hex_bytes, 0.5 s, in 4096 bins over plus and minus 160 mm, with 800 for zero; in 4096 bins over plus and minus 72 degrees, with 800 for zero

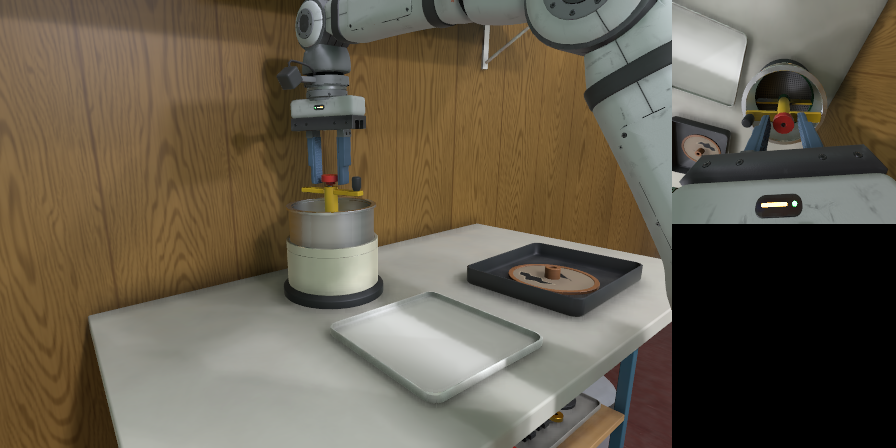R -12 70 657, 1 100 -1, -87 1 50, 39. Camera 262, -1 22 98, 100 3 0

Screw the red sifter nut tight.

7FF8017FD80180416CA62
